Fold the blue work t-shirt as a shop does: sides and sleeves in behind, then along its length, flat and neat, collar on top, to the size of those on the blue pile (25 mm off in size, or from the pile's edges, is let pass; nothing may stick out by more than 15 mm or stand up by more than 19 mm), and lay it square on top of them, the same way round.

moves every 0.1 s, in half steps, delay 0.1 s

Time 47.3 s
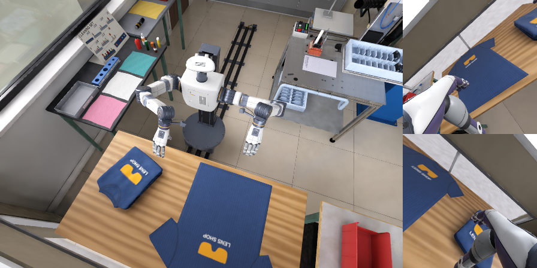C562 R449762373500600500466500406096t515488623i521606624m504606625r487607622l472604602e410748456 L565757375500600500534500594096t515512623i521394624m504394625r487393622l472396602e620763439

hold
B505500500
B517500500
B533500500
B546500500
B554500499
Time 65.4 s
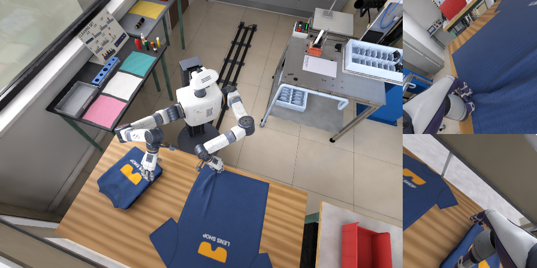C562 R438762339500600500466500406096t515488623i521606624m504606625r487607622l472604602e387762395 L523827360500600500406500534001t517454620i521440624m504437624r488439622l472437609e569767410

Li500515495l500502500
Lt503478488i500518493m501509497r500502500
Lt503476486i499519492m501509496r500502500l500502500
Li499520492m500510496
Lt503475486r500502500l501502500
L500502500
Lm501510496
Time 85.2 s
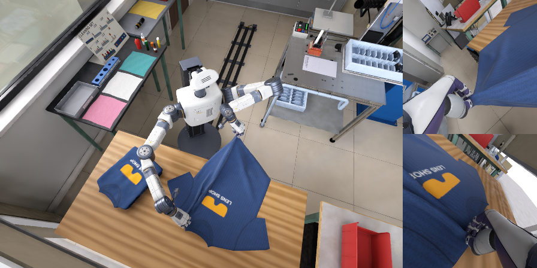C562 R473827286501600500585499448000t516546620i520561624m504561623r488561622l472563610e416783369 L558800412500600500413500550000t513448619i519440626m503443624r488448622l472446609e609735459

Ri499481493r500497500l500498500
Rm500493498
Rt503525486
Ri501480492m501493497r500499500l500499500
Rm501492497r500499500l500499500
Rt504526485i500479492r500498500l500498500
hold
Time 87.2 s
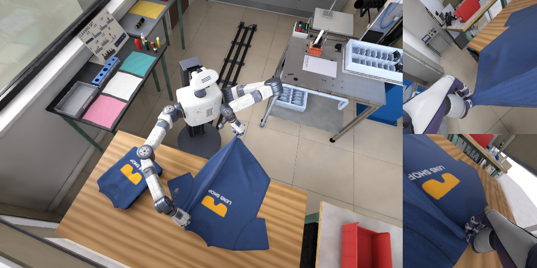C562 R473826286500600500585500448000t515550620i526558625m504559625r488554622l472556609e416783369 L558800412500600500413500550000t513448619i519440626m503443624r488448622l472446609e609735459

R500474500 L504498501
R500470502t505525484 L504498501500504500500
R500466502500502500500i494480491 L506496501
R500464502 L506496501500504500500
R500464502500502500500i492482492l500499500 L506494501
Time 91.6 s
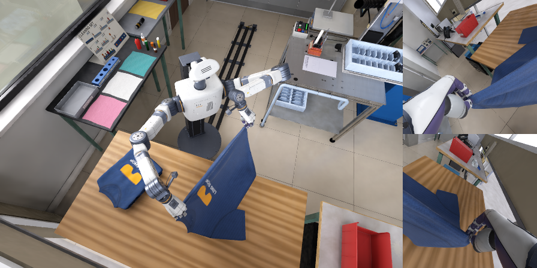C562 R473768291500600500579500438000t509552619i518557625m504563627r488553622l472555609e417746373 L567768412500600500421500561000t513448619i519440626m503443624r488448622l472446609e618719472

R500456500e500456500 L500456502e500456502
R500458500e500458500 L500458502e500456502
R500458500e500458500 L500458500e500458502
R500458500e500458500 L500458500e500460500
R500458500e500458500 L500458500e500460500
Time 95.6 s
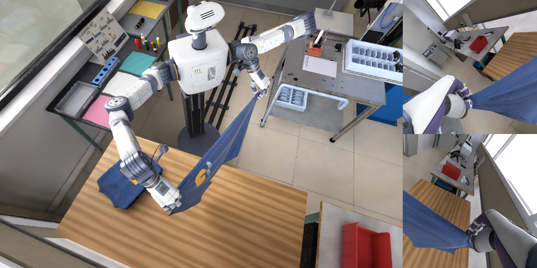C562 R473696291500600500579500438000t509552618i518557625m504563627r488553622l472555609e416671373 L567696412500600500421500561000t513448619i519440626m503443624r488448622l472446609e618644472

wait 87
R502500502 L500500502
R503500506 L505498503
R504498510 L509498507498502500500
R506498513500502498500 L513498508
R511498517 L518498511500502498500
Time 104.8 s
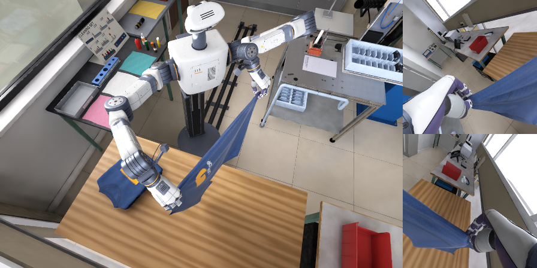C562 R473696292500600500579500438000t509552619i518557625m504563627r488553622l472555609e414672373 L568696412500600500422500562000t513448619i519440626m503443624r488448622l472446609e619645474

R511498520500504498500 L523498515500502498500
R512496526498504498500 L527498516498504498500
R515496530498504498500 L531498519498504498500
R520496535498504498500 L536498523497504496500
R522498539497504496500 L543498526497504496500
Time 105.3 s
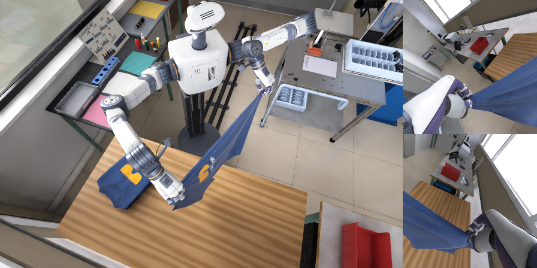C562 R476695297502600499577498436000t509552619i518557625m504563627r488553622l472555609e410672375 L574695416501600498423502564000t513448619i519440626m503443624r488448622l472446609e623649480

R523496545497504496500 L547498527497506496500
R524494547497506496500 L549496529497506496500
R526494549497506496500e478490516 L549496531497506496500
R528496550497506496500 L551496530497504496500
R528496550497506496500 L553496530497506496500
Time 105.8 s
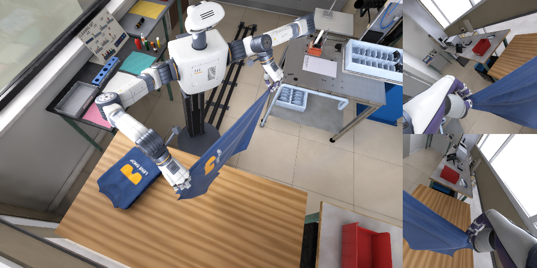C562 R483694308504600496574494433000t509552619i518557625m504563627r488553622l472555609e404671379 L586694422504600496426506567000t513448619i519440626m503443624r488448622l472446609e630660493

R526498549497506496500 L551498528497506496500
R528496548497506496500 L551498528497506496500
R528496550497506496500 L551496528497506494500
R528496550497506496500 L551496530497506494500
R526496551497506496500 L551496530497506496500
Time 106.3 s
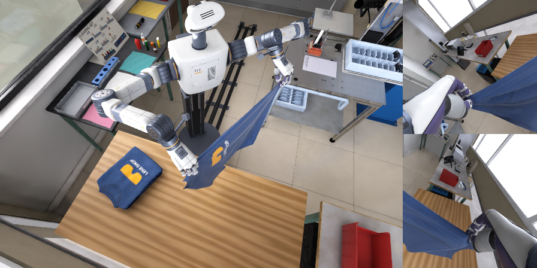C562 R490694321507599493570490429000t509552619i518557625m504563627r488553622l472555609e401670382 L599694430507600493430509571000t513448619i519440626m503443624r488448622l472446609e633676508

R527496552498506498500e497486509 L551496528497506496500
R529496552498506498500e499482508 L551496528495506497500
R528496550497506496500 L551496528495506497500
R528496550497506496500 L551496528497506496500
R528496550497506496500 L551498528497506496500
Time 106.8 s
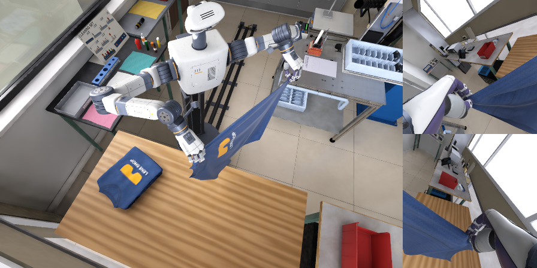C562 R497693334509599490566486426000t509552619i518557625m504563627r488553622l472555609e400667383 L612693437509599489434514574000t513449619i519440626m503443624r488448622l472446609e632691520

R528496550498506498500 L549498527497506496500
R528496550498506498500 L551496526495504497500
R529496552497506496500 L551496526495504497500
R529498552497506496500 L551496528495506497500
R529496552495506497500e520476499 L549498529497506496500
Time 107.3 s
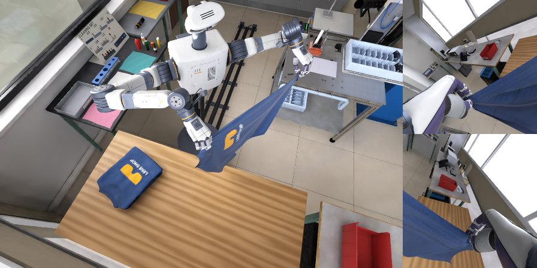C562 R505692348512598486561482423000t509552619i518557625m504563627r488553622l472555609e403663383 L627692444511598486439518577000t513449619i519440626m503443624r488448622l472446609e627705529

R531496552496506499500e524470498 L549498529497506496500
R531496552498506498500e526470498 L549496527497506496500
R531498552498506498500e530472497 L551496526495506497500e487532510
R528496550498506498500e530472499 L549496527496506499500e487528506
R528496546498504498500e532472499 L545498525496504499500e491522506
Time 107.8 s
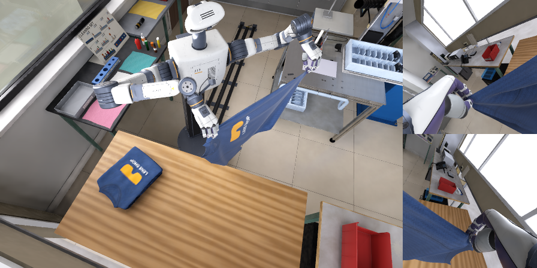C562 R512691360513598483557479420000t509552619i518557625m504563627r488553622l472555609e409657382 L638691450513598483443521579000t514449619i519439626m503443624r488448622l472446609e624711533

R525496543498504498500 L542496522497504496500
R522498539498504498500 L538498520497504496500
R520498535498504498500 L533498517498504498500
R517498530498504498500 L527498516498504498500
R514498524498504498500 L522498513
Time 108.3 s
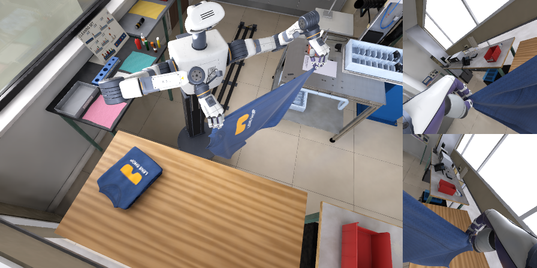C562 R519690371513597480553476419000t509552619i518557625m504563627r488553622l472555609e417651382 L649691456513597480447524581000t514449619i519439626m503443624r488448622l472446609e622715534

R511498520 L518498511
R506498515 L515498508498502500500
R504498512500502500500 L509498505
R503500508 L505500503
L502500502
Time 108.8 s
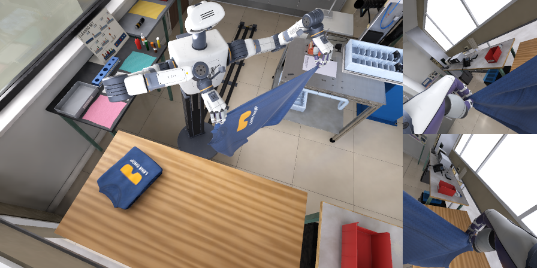C562 R521690375514597479551475418000t509552619i518557625m504563627r488553622l472555609e421648382 L653690458513597478449526582000t514449619i518439626m504443624r488448622l472446609e621716535

hold
hold
hold
hold
hold
hold
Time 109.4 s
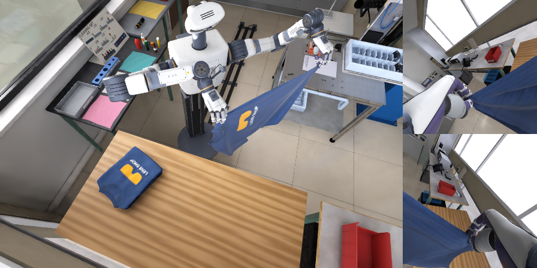C562 R522690376514597479551475418000t509552619i518557625m504563627r488553622l472555609e422647382 L653690458513597478449526582000t514449620i518439626m504443624r488448622l472446609e621716535

hold
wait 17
B498502500
B490509500
R500498502 B478519500
R504496510498500500500 B467529500
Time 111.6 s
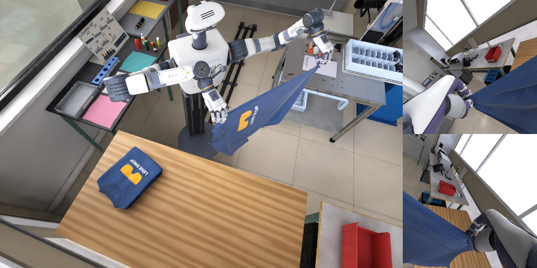C562 R522691377514597479551475418000t509552619i518557625m504563627r488553622l472555609e423647384 L654690460514597478449525582000t515449620i518439626m504443624r488448622l472446609e622716537

B462534500
B461535500
B466531500
B475523500
B487511499
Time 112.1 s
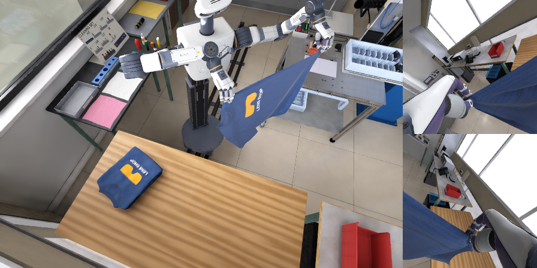C562 R533689405513596477551474418000t509552619i518557625m504563627r488553622l472555609e431647408 L664691488513596477449526582000t515449620i518439626m504443624r488448622l472446609e630716561

B497502495
B502499486
B502499474
L502500500 B500499462
B499500451
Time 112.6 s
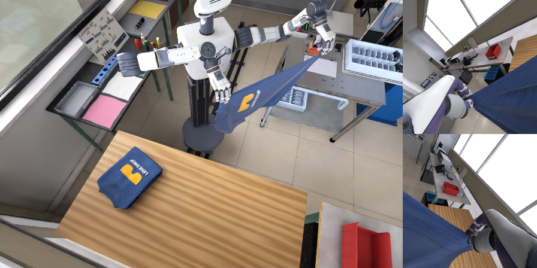C562 R526690403512597478546474415000t509552618i518557625m504563627r488553622l472555609e429647415 L662690478512597477453526585000t515449620i518439626m504443624r488448622l472446609e634716559

B499501442
B500501433
B500500428
B500499423
B500500423
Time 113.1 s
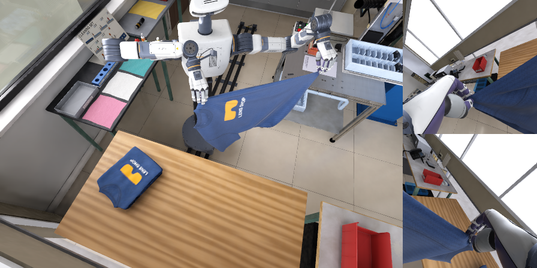C562 R499690402507597475525474407000t509552618i518557625m504563627r488553622l472555609e408647434 L649690442506597475475526593000t515449620i518439626m504443624r488448622l472446609e640716529

B500501423
Rm501484493 B500500426
B500499431
B500500438
B500501446
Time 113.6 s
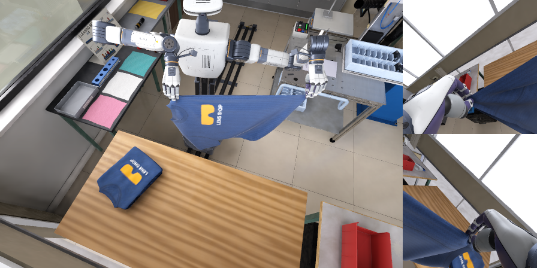C562 R468690407500597474499474403000t508552618i518556625m503563627r488553622l472555609e389647464 L624690406499597474501526597000t515449620i518439626m504444624r488448622l472446609e639716491

B500500457
B500499468
B500500480
hold
hold
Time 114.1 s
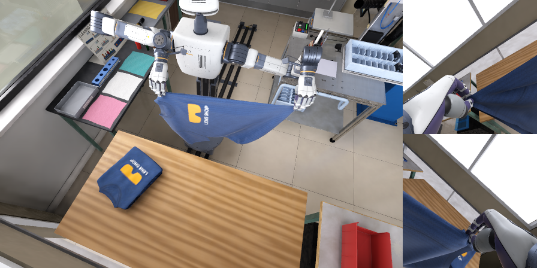C562 R455690413497597474486474404000t508552618i518556625m503563627r488554622l472555609e383647481 L609690391496597475513526596000t515449619i518439626m504444624r488448622l472446609e634716471

B500500500
hold
hold
hold
hold
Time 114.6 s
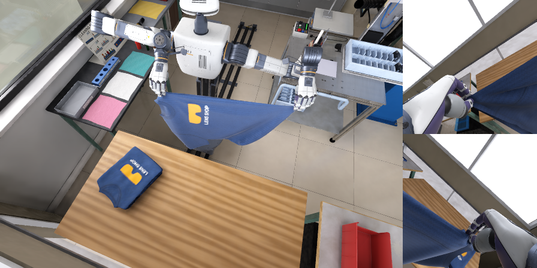C562 R455690413496597474486474404000t508552618i518556625m503563627r488554622l472555609e383647482 L609690391496597474513526596000t515449619i518439626m504444624r488448622l472446609e634716471

hold
hold
hold
hold
hold
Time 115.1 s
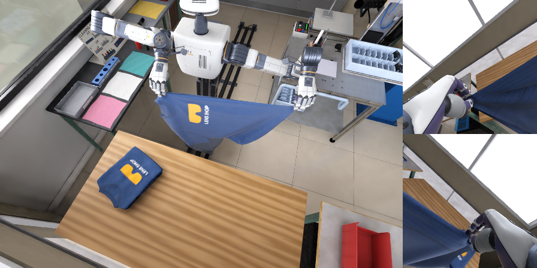C562 R455690413496597474486474404000t508552618i518556625m503563627r488554622l472555609e383647482 L609690391496597474513526596000t515449619i518439626m504444624r488448622l472446609e634716471

hold
hold
hold
hold
hold
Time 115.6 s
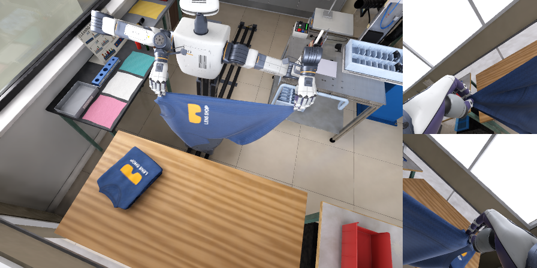C562 R455690413496597474486474404000t508552618i518556625m503563627r488554622l472555609e383647482 L609690391496597474513526596000t515449619i518439626m504444624r488448622l472446609e634716471

hold
hold
hold
hold
hold
hold
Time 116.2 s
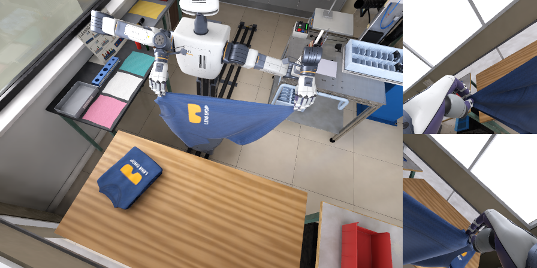C562 R455690413496597474486474404000t508552618i518556625m503563627r488554622l472555609e383647482 L609690391496597474513526596000t515449619i518439626m504444624r488448622l472446609e634716471

hold
hold
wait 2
R500502500 L500502500
R500508500e500508500 L500508500e500506500
R500516500e500518500 L500516500e500516500
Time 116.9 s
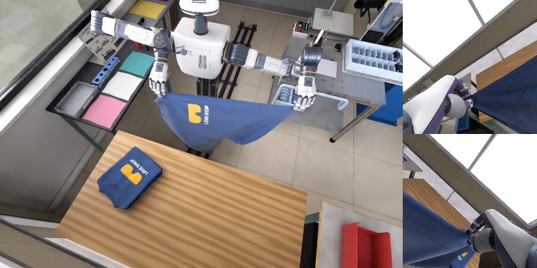C562 R455691413496597474486474404000t508552618i518556625m503563627r488554622l472555609e383648482 L609691391496597474513526596000t515449619i518439626m504444624r488448622l472446609e634717471

R500524500e500526502 L500524500e500524498
R500530500e500532502 L500530500e500532498
R500540500e500540500 L500540500e500540498
R500546500e498546500 L500546500e500546500
R500554500e498550498 L500554500e499550504
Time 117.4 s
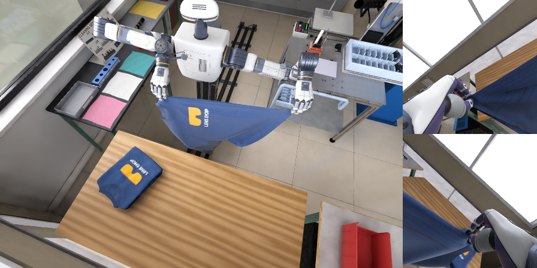C562 R455698413496597474486474404000t508553618i518556625m503563627r488554622l472555609e383654482 L609699391496597474513526596000t515449619i518439626m504444624r488448622l472446609e634723471

R500556500e498550498 L500556500e499552506
R500554502e498550498 L500554500e499552504
R500550502e498548500 L500550500e500548502
R500546500e498546500 L502546500e500546500
R498544500e498546500 L502546502e500546500
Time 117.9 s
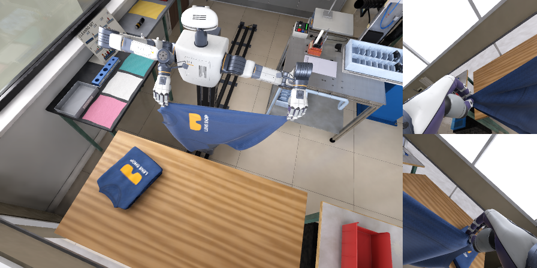C562 R455712413497597475486474404000t508553618i518556625m503563627r488554622l472555609e383667481 L609712391496597474513526596000t515449619i518439626m504444624r488448622l472446609e634736472

R498542500e500544502 L500542502e500544498
R500542500e500544502 L500542500e500544498
R500544500e500544500 L500544500e500544498
R500544500e500544500 L500544500e500544500
R500546500e500544500 L500546500e500544500
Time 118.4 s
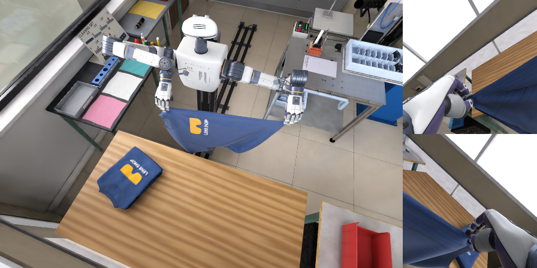C562 R455723413496597474486474404000t508553618i518556625m503563627r488554622l472555609e383678481 L609724391496597474513526596000t515449619i518439626m504444624r488448622l472446609e634748472

R500544500e500546502 L500544500e500544500
R500546500e500546500 L500546500e500546498
R500542500e500544502 L500544500e500544498
R500546502e498546500 L500546500e500546500
R500546502e498546500 L500546500e500546500
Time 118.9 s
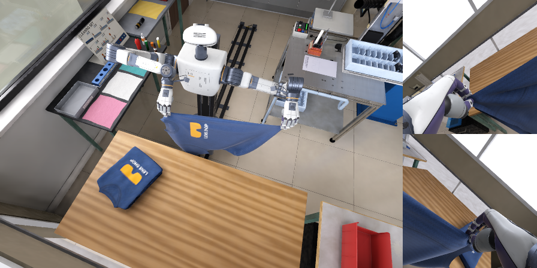C562 R455735412496597474486474404000t508553618i518556625m503563627r488554622l472555609e383690481 L609735391496597474513526596000t515449619i518439626m504444624r488448622l472446609e634760472

R498544500e498546500 L500544500e500544500
R498544500e500544500 L500544500e500544500
R500542500e500542502 L500542500e500542498
R500544500e500544500 L500544502e500544500
R500544500e500544500 L502544502e500544500
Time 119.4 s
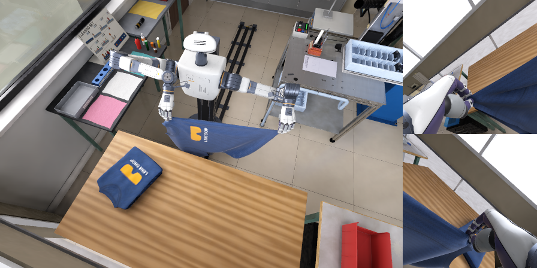C562 R455746413497597474486474404000t508553618i518556625m503563627r488554622l472555609e383702481 L609747391496597474513526596000t515449619i518439626m504444624r488448622l472446609e634771472

R500544500e500544500 L502544500e500542500
R500544500e500544502 L500544500e500544498
R500546500e500546500 L500546500e500546498
R500546500e498546500 L500546500e500546500
R500542500e498544500 L500542500e500542498
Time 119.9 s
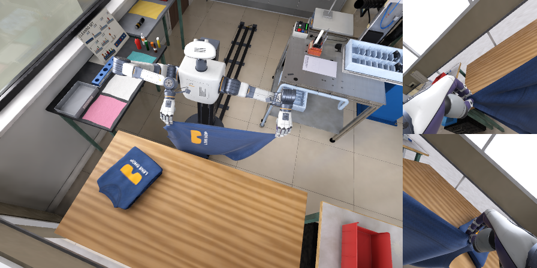C562 R455758413496597474486474404000t508553618i518556625m503563627r488554622l472555609e383713481 L609759391496597474513526596000t515449619i518439626m504444624r488448622l472446609e634783472

R500542500e500544500 L500542500e500542498
R498540500e500544502 L500540500e502542498
R500536500e501542504 L500536500e501538494
R500526500e501534504 L500526500e501530492
R500518502e500522502 L500516500e501520496
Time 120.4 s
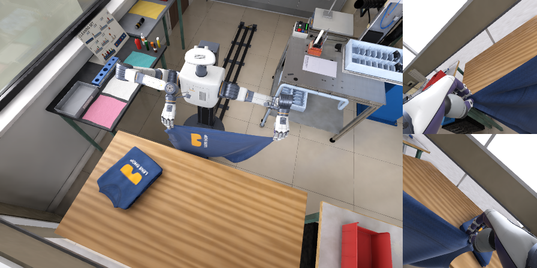C562 R455768412496597474487474404000t508553618i518556625m503563627r488554622l472555609e383724481 L609769391496597474513526596000t515449620i518439626m504444624r488448622l472446609e634793471

L500508502e500510500
L500504502
hold
hold
hold
hold
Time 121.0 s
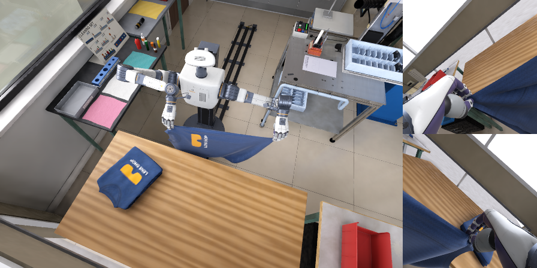C562 R455770413496597474486474404000t508553618i518556625m503563627r488554622l472555609e383727482 L609770391496597474513526596000t515449620i518439626m504444624r488448622l472446609e634796471

B503500500
B514499500
B530499500
B545499500
R496506488 B553498500
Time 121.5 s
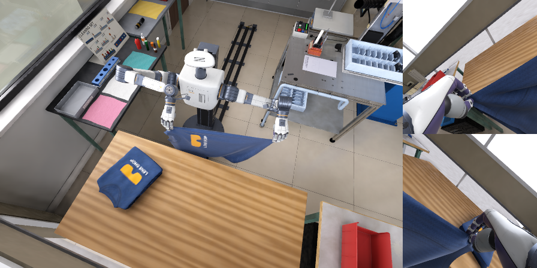C562 R454769408496596474486474405000t508552618i518556625m503563627r488554622l472555609e381727476 L607770387496596474513527596000t515449620i518439626m504444624r488448622l472446609e632796465

B552498500
B545499500
B532499500
B515499500
hold
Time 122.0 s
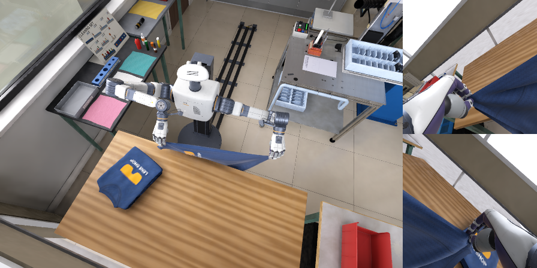C562 R445770383497597475486475404000t508553618i518556625m503563627r488554622l472555609e373727453 L598770362496597475513526596000t515449620i518439626m504444624r488448622l472446609e623796442

hold
hold
hold
hold
hold
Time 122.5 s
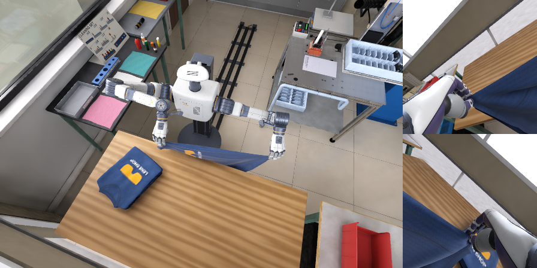C562 R445770383496597474486474404000t508553618i518556625m503563627r488554622l472555609e372727453 L599770362496597474513526596000t515449620i518439626m504444624r488448622l472446609e623796441

hold
hold
hold
hold
hold
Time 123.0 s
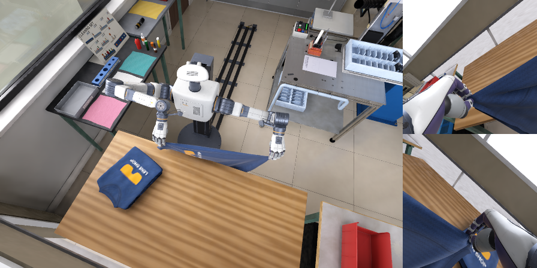C562 R445770383496597474486474404000t508553618i518556625m503563627r488554622l472555609e372727452 L598770362496597474513526596000t515449620i518439626m504444624r488448622l472446609e623796441

hold
hold
hold
hold
hold
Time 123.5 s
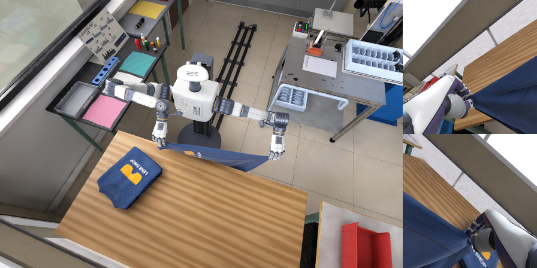C562 R445770383496597474486474404000t508553618i518556625m503563627r488554622l472555609e372727452 L598770362496597474513526596000t515449620i518439626m504444624r488448622l472446609e623796441

hold
hold
hold
hold
hold
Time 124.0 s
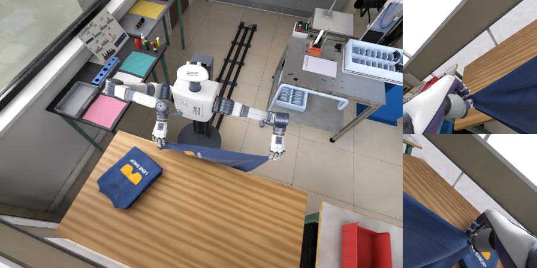C562 R445770383496597474486474404000t508553618i518556625m503563627r488554622l472555609e372727452 L598770362496597474513526596000t515449620i518439626m504444624r488448622l472446609e623796441

hold
hold
hold
hold
hold
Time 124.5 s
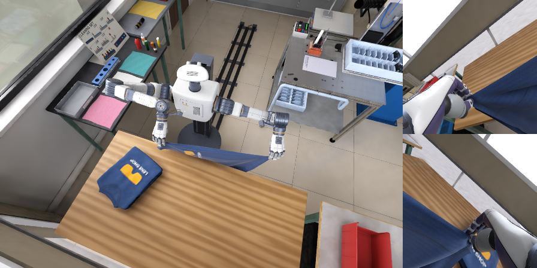C562 R445770383496597474486474404000t508553618i518556625m503563627r488554622l472555609e372727452 L598770362496597474513526596000t515449620i518439626m504444624r488448622l472446609e623796441

hold
hold
hold
hold
hold
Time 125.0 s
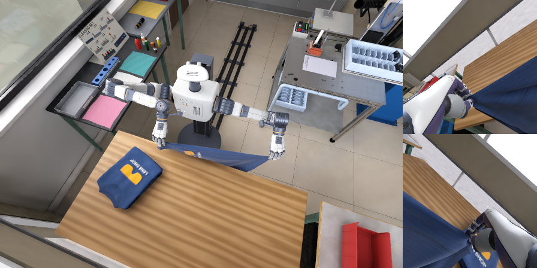C562 R445770383496597474486474404000t508553618i518556625m503563627r488554622l472555609e372727452 L598770362496597474513526596000t515449620i518439626m504444624r488448622l472446609e623796441

hold
hold
hold
hold
hold
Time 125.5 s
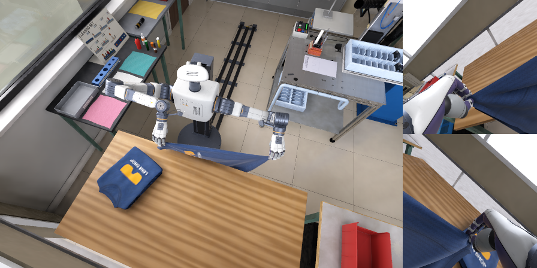C562 R445770383496597474486474404000t508553618i518556625m503563627r488554622l472555609e372727452 L598770362496597474513526596000t515449620i518439626m504444624r488448622l472446609e623796441

hold
R502500500 L502500498
R504502497 L504502497
R505504495 L505504493
R507504495 L508504489
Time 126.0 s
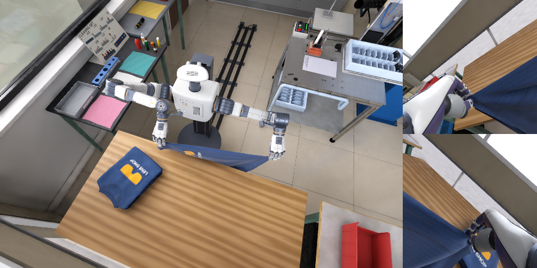C562 R445770383496597474486474404000t508553618i518556625m503563627r488554622l472555609e373727452 L599770361496597474513526596000t515449620i518439626m504444624r488448622l472446609e623796441

R513506492500502500500 L510506484
R515508490 L513508482500502500500
R518510485 L517512477
R520512483 L520512473
R523514480500502500500 L521514468500502500500
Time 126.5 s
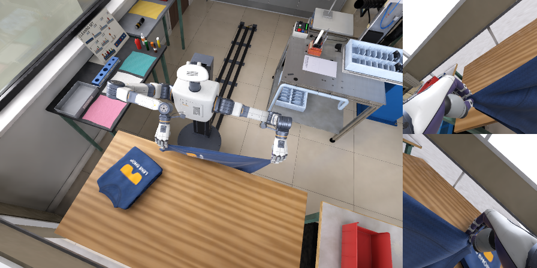C562 R449772380496597475486474404000t508553618i518556625m503563627r488554622l472555609e376726448 L602773357496597475514526596000t515449620i518439626m504444624r488448622l472446609e623796441

R523516478 L521516466
R524518474500504500500 L522518462498502500500
R524518472 L522520460498502500500
R522520470 L520518458
R520520471498502500500e526500474 L518518459500502498500e500492486
